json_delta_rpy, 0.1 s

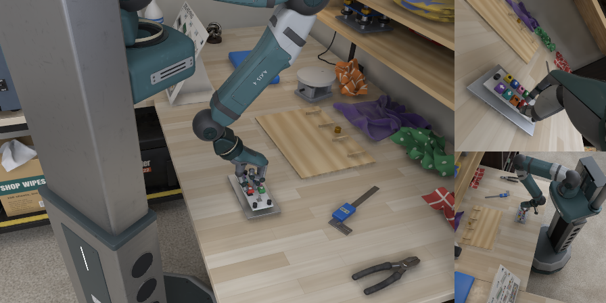R 252 -175 52, -6 -8 -100, 80 -60 0, 4, tips 15 32 125, 16 57 126, 6 45 63. Base. Camera -430 -616 761, 64 49 -59, 62 -79 2

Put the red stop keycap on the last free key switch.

{"arm": {"position": {"x": -0.2, "y": 0.2, "z": -1.3}, "grip": 0.00}}
